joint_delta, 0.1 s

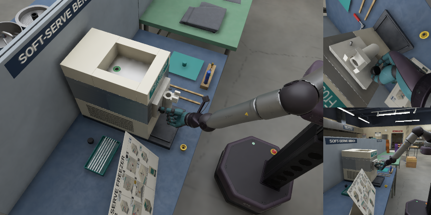R joints -59 83 -30 76 -90 21 -48, 656 283 254, 100 8 -1, 2 -33 -94, 14, tips 15 26 124, 16 65 125, 6 45 71, -10 42 62, -21 41 56. Torso joints 900. Base. Camera 443 847 1188, 20 -51 -83, -90 -43 4

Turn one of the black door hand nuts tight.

R499500499501497499504504t502496500i498504500m500500499r500500499l500500499 B500500500
